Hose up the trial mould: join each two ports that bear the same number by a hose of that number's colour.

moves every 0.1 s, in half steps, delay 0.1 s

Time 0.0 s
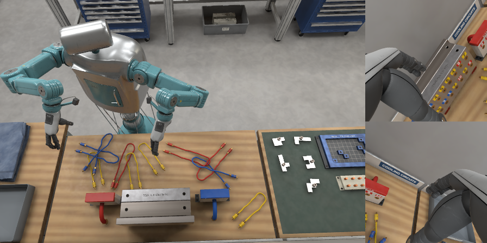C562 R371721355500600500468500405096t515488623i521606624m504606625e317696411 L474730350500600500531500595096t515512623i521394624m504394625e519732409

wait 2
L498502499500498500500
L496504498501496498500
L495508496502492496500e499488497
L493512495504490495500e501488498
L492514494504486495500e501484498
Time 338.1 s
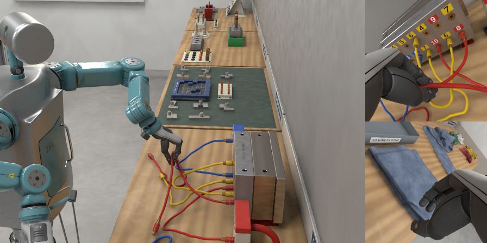C523 R428685464500600500526500403027t515526624i521568625m504568625e357609465 L491698627500600500405500469000t514454623i522451625m504456624e453638690

hold
hold
L480502511500506500500
L460504521500512500500
L452516525500518500500
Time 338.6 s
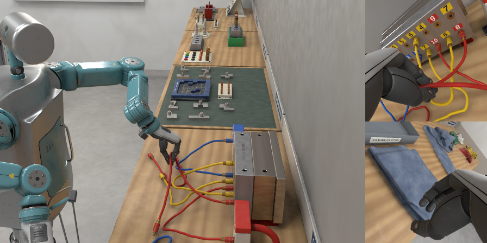C523 R428685464500600500526500403027t515526624i521568625m504568625e357609465 L487698629500600500404500473000t514454623i522451625m504456624e451638694

L455530524500522500500
L463544518499524502500
L472552515499524502500
L479558512500524500500e478516523
L482560509500524500500e480518519
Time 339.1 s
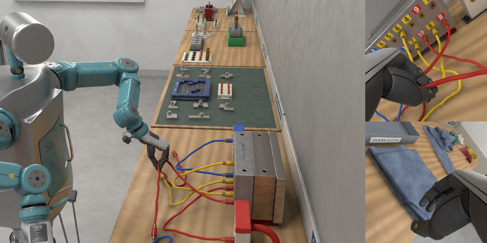C523 R428685464500600500526500403027t515526624i521568625m504568625e357609465 L478710633500600500400500494000t514454623i522451625m504456624e444643703

L484560505500526500500e480520517
L486560504500528500500
L487560502500528500500
L489558503500528500500
L491554501498526499500
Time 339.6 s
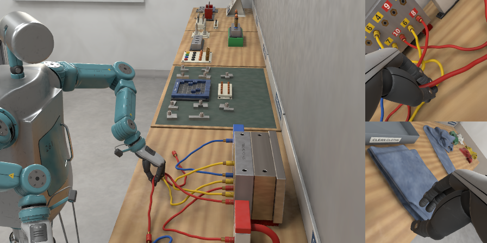C523 R428685464500600500525500403027t515526624i521568625m504568625e357609465 L475725634500600501402500519000t514454623i522451625m504457624e440648706

L491544501498522499500
L496526501500514500500
hold
hold
hold
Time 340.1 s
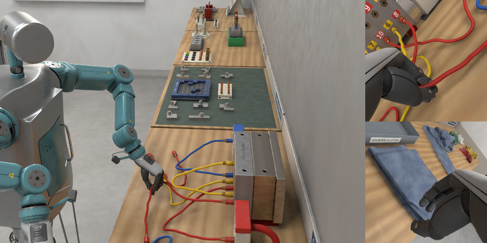C523 R428685464500600500525500403027t515526624i521568625m504568625e357609465 L473732635500600500405500530000t514454623i522451625m504457624e438650707

hold
hold
hold
hold
L508472496500492500500e509484497
L513444493500486500500e514472496
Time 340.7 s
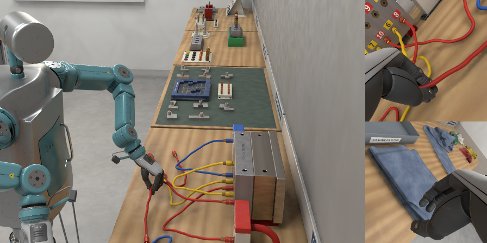C523 R428685464500600500525500403027t515526624i521568625m504568625e357609465 L474729634500600500404500528000t514454623i522451625m504457624e439649707

L518428491500482500500e514470494
L518424491499480502500e514468494
L519422491500480500500e518464489
L521424492502480501500
L529426494502478501500
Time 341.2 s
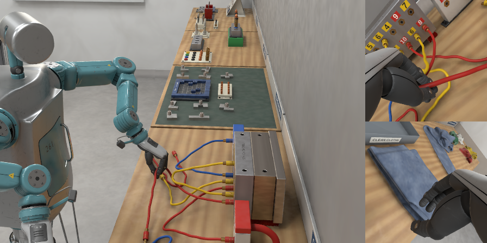C523 R428685464500600500525500403027t515526624i521568625m504568625e357609465 L479710632500600500401500510000t514454623i522451625m504457624e443641705

L535428496500476500500
L542432500500472500500
L549438503500472500500
L555444505500472500500
L561452506500472500500e521470473
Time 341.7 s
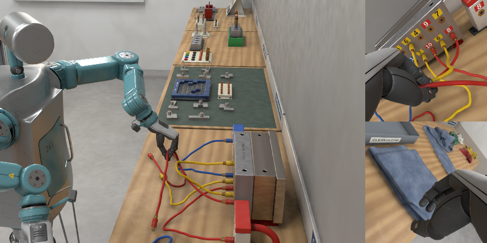C523 R428685464500600500525500403027t515526624i521568625m504568625e357609465 L490693632500600500401500486000t514454623i522451625m504456624e448633700

L565470507503474499500
L567488508503480499500
L563500507501484498500
L555506506501488498500
L532506504
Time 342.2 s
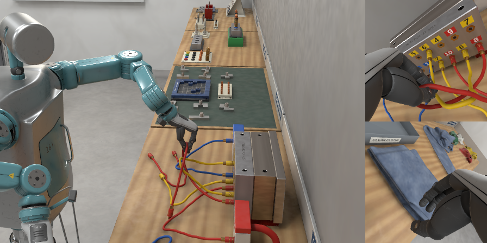C523 R428685464500600500526500403027t515526624i521568625m504568625e357609465 L507690634500600500405500469000t514454623i522451625m504457624e452632692

L512502502500498500500
hold
hold
hold
hold
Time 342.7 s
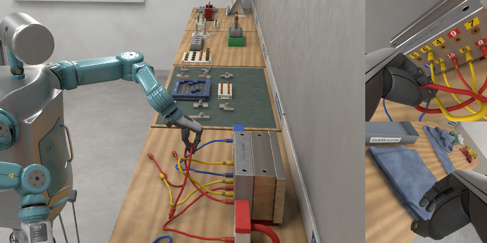C523 R428685464500600500525500403027t515526624i521568625m504568625e357609465 L508690634500600500405500468000t514454623i522451625m504457624e453632692

hold
L500500500
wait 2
L508500481500490500500
L516500461500482500500
L520502450500478500500
L519506452500478500500
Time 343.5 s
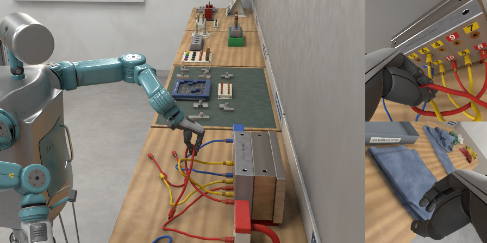C523 R428685464500600500525500403027t515526624i521568625m504568625e357609465 L511690627500600500409500458000t514454623i522451625m504457624e457633683

L511520464500480500500e520508443
L503532476501484498500e509512463
L495538488499490497500e505518478
L489540495498494499500
L473538500
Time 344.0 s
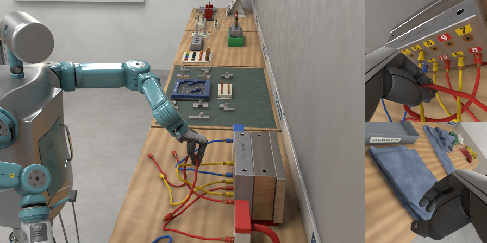C523 R427685464500600500525500403027t515526624i521568625m504568625e357609465 L511698621500600500415500447000t514454623i522451625m504457624e460637674

L457532503
L448524507500502500500
L443520508500504500500
L441520507500506500500
L443522508500506500500e492508519
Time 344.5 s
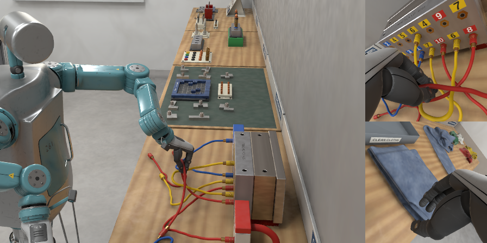C523 R428685464500600500526500403027t515526624i521568625m504568625e357609465 L498705623501600500414501449000t514454623i522451625m504457624e457641679

L444528504501508503500e494510513
L449534503501512503500e493512515
L452542500499516502500
L456544499500518500500
L461548496500520500500
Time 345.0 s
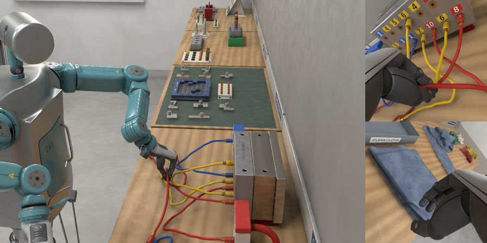C523 R428685464500600500526500403027t515526624i521568625m504568625e357609465 L484714624500600500409500459000t514454623i522451625m504457624e455645683

L464550495500522500500
L464552493499522502500
L466550494500522500500e492520504
L468546494500522500500e493518502
L472540496500518500500e495516503
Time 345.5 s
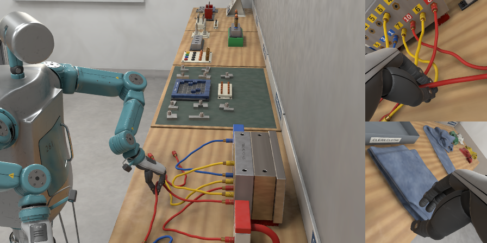C523 R428685464500600500526500403027t515526624i521568625m504568625e357609465 L475727622500600500402500478000t514454623i522451625m504457624e453651684

L484526499500510500500
L496508499500504500500
L500500500
hold
hold
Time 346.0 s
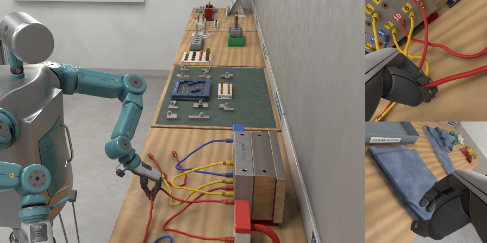C523 R428685464500600500525500403027t515526624i521568625m504568625e357609465 L473730622500600500402500483000t514454623i522451625m504457624e453653685

hold
L503500509500510500500
L505500518500520500500
L505500525500524500500
L505500525499526502500
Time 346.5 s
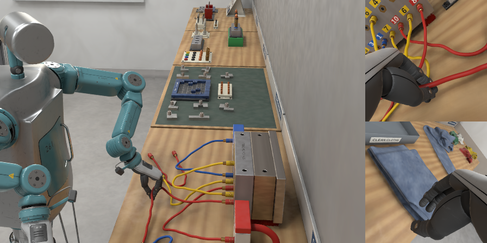C523 R428685464500600500526500403027t515526624i521568625m504568625e357609465 L474730625501600500400501494000t514454623i522451625m504457624e451651690

L506500523499526502500
L505500525500524500500
L505500525500524500500
L504500522500526500500e484476531
L504502520500524500500
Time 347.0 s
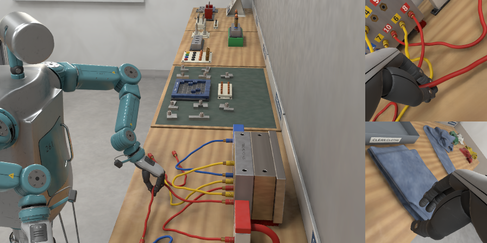C523 R428685464500600500526500403027t515526624i521568625m504568625e357609465 L475730631500600500401500517000t514454623i522451625m504457624e446646699

L504504514500522500500
L503508509500522500500e483498520
L504510508500522500500e481508519
L504512508500522500500
L502512507499520502500
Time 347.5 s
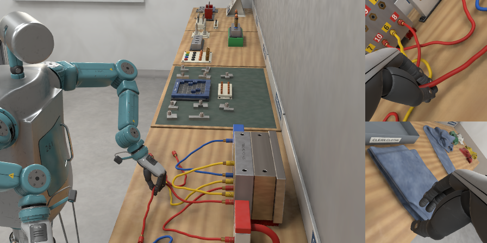C523 R427685464500600500525500403027t515526624i521568625m504568625e357609465 L476732634500600500407500537000t514454623i522451625m504457624e442645704

L503510505500520500500
L503510505500520500500
L503510505500522500500
L505510506500522500500e491504508
L503510505500520500500e491504508
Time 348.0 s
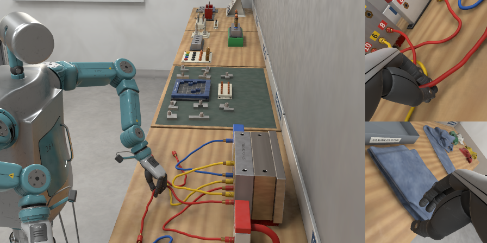C523 R428685464500600500525500403027t515526624i521568625m504568625e357609465 L477735636500600500416500554000t514454623i522451625m504457624e440644706

L503510505500518500500e497500503
Le500498500
hold
L500500500
hold
L500500500500502500500
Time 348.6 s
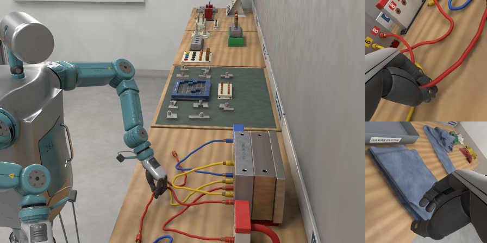C523 R428685464500600500525500403027t515526624i521568625m504568625e357609465 L477736636500600500420501560000t514454623i522451625m504457624e440644707

L498502499502508501500
L498504499502516501500
L498506499500518500500
L498504499500518500500
L496506501499520502500e503496499
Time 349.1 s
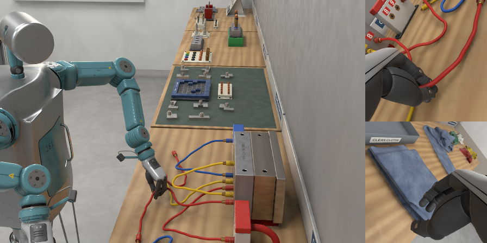C523 R428685464500600500525500403027t515526624i521568625m504568625e357609465 L476737636500600500428500569000t514454623i522451625m504457624e441643706

L496504499499520502500
L498504499500518500500
L498504499501516498500t506465479i496526485m501509494
L498504499500510500500t504481490i498512494m500496499
Lt501516502i500482503m498469505
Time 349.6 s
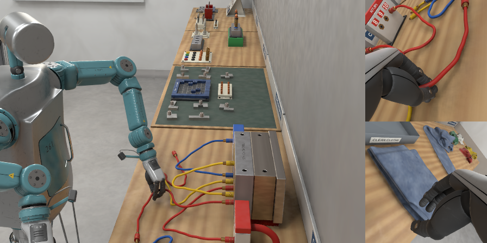C523 R428685464500600500526500403027t515526624i521568625m504568625e357609465 L475739636500600500439500579000t515454623i522450626m504456624e442642706

Lt501540502i499461500m499455502
Lt501543502i501462500m499461502
Lt500536499i499471497m501481498
Lt500516498i499489498m501491498
Lt499505499m501495499
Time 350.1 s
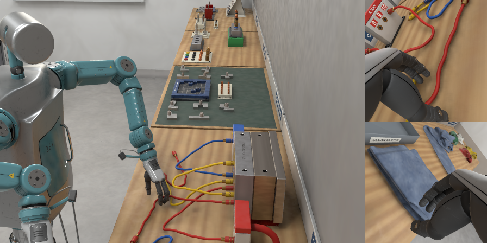C523 R428685464500600500525500403027t515526624i521568625m504568625e357609465 L476739636500600500439500579074t516499624i522408625m504412626e442641705

hold
L501496498493500496500
L504492495486500490500
L503492497485500487500
L503492497485500487500
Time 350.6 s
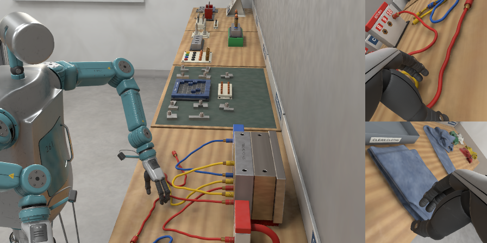C523 R428685464500600500526500403027t515526624i521568625m504568625e357609465 L476737635506600493439509579076t515499624i521408625m504408625e437646709

L504492495483500486500
L504492495483500486500
L503492497483500486500
L503492497483500486500
L503490497483500488500
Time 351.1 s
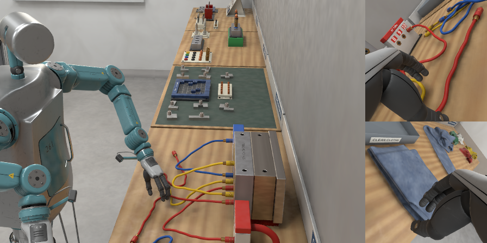C523 R428685464500600500526500403027t515526624i521568625m504568625e357609465 L478735633517596478441528576076t515499624i521408625m504408625e426655715

L503486497485500489500
L503466499490500491500
L503444499494500494500
L503426499
L501422498
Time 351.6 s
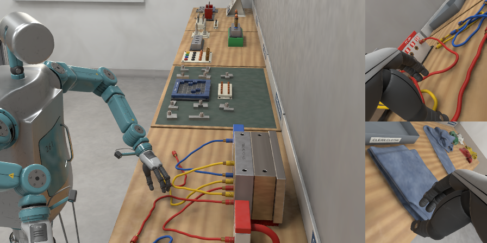C523 R428685464500600500525500403027t515526624i521568625m504568625e357609465 L479724633524592470443538573076t515499624i521408625m504408625e421654719

L501420498
L500422500
L500432500
L498446499
L500468500
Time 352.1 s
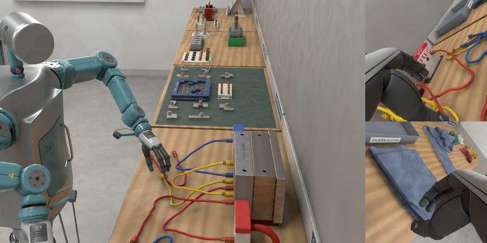C523 R428685464500600500525500403027t515526624i521568625m504568625e357609465 L478705633524592470443538573076t515499624i521408625m504408625e421639722

L500488500
hold
hold
L497500510503486503500t500496500i500503500m500503500
L491496522505472506500t500490500i500509500m500508500
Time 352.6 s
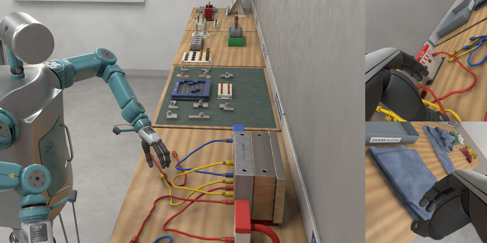C523 R428685464500600500526500403027t515526624i521568625m504568625e357609465 L478704633524593472441537571075t515498624i521408625m504409625e421638722

L486494533506462506500t500487500i500513500m500512500
L486494538508456509500t500488500i500512500m500512500
L486494540509450511500t500489500i500512500m500512500
L488494540507450511500t500490500i500512500m500512500
L497494543507452511500t500491500i500505500m500505500e504490499
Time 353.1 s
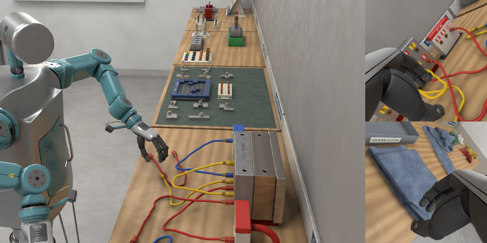C523 R428685464500600500525500403027t515526624i521568625m504568625e357609465 L475702644524596487414527544040t515481624i521427625m504426625e415639725

L509496547505452512500t500498500i500505500m500505500e512490495
L513494546504450514500t500498500
L510496543504450514500t500499500m500502500
L506494542502452513500t501487497i500508498m500504498
L500494542500452513500t500499500i500501500m500501500
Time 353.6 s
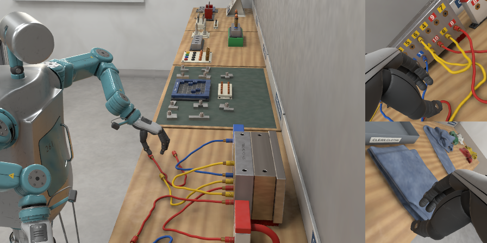C523 R428685464500600500525500403027t515526624i521568625m504568625e357609465 L476701656515599499401515502027t515475624i521433625m504431625e418638723

L493494544500450513500t501492498i500505499m500504499
L487494542500450513500t500504501i500496501m500499501
L481494542498452512500t500503501
L479494542496454511500
L479496533497462510500
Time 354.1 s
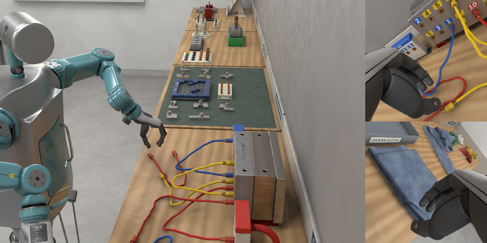C523 R428685464500600500526500403027t515526624i521568625m504568625e357609465 L472699667504600501409504459027t515474624i521432625m504432625e419637723

L484498524498472508500
L491500514499486504500
hold
L500500500
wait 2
B500499494
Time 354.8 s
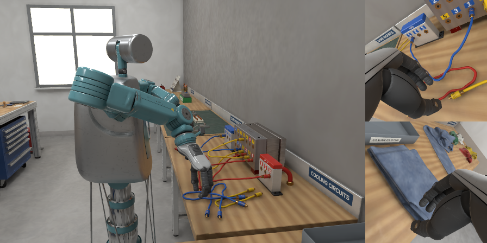C513 R511598439500600500547500412027t515526624i521568625m504568625e442522424 L504612650500600500429500429028t515474624i521432625m504432625e442550689

B500498483
B500497470
B499496459
B499494449
B499493441
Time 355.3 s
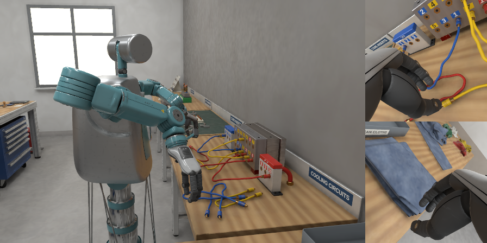C513 R499598429500600500538500408027t515526624i521568625m504568625e426522421 L513612640500600500422500437028t515474624i521432625m504432625e458550684

B499493434
B499492428
B499492424
B499492423
B499492424
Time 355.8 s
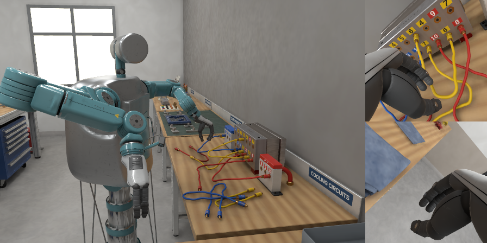C513 R463598410500600500512500401027t515526624i521568625m504568625e389522421 L533612609500600500408500460028t515474624i521432625m504432625e492550666

B499492427
B498492432
B499493438
B499494446
B499495455
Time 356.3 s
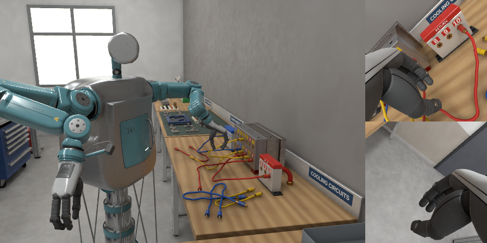C513 R424598401500600500486500401027t515526624i521568625m504568625e357522430 L543612575500600500401500485028t515474624i521432625m504432625e517550641

B500496466
B500498478
B500499490
hold
hold
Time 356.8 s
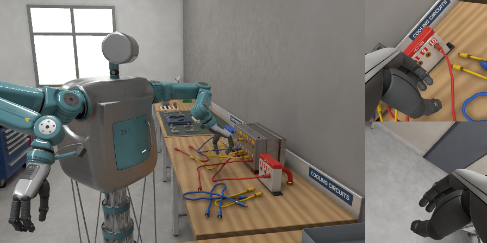C513 R410598400500600500477500403027t515526624i521568625m504568625e348522434 L544612562500600500400500494028t515474624i521432625m504432625e523550633

hold
hold
L492526502
L484552504
L472568504497504501500
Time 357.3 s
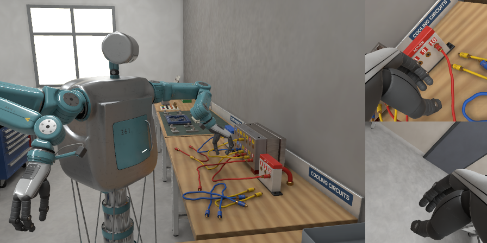C513 R410598400500600500477500403027t515526624i521568625m504568625e348522434 L543615563500600500400500494028t515474624i521432625m504432625e524551633

L462572501496506500500
L453568498494510499500
L447562494491512499500
L440560495491514499500
L437558497491514499500
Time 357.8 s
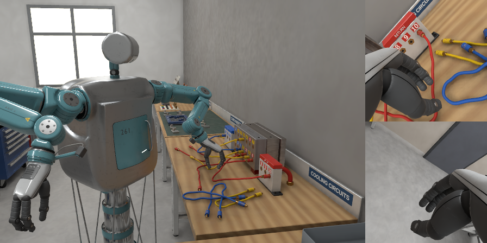C513 R410598400500600500477500403027t515526624i521568625m504568625e348522434 L532633562501600495400501502028t515474624i521432625m504432625e523560632

L444550497491512499500e499528490
L457538498493508500500
L478520498496504500500
L493508500
hold
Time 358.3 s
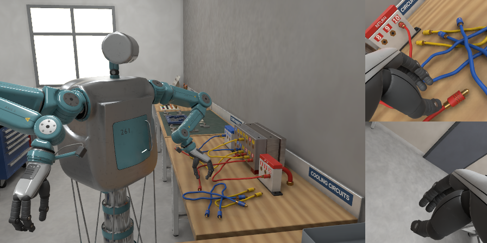C513 R410598400500600500477500403027t515526624i521568625m504568625e348522434 L521643562501599489400502509028t515474624i521432625m504432625e522565630

hold
hold
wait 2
L492516493
L484532488500498500500
L484538488
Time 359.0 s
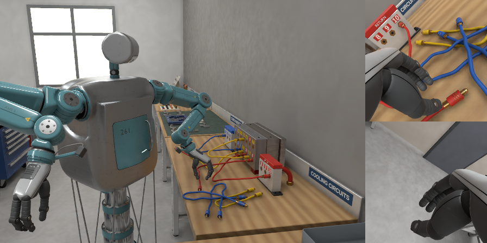C513 R410598400500600500477500403027t515526624i521568625m504568625e348522434 L520645561501599489400502509028t515474624i521432625m504432625e523568627

L490534489
L494532494
L498528496
L499518497
hold
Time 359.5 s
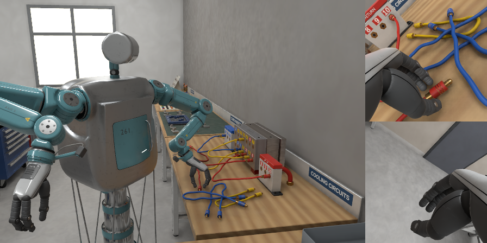C513 R410598400500600500477500403027t515526624i521568625m504568625e348522434 L518653559501599489400502508028t515474624i521432625m504432625e523573623

hold
Lt500497500i500503500m500502500
L500502500t500495500i500505500m500504500
Lt500495500
Lt500495500i500505500m500504500
Lt500496500i500505500m500504500
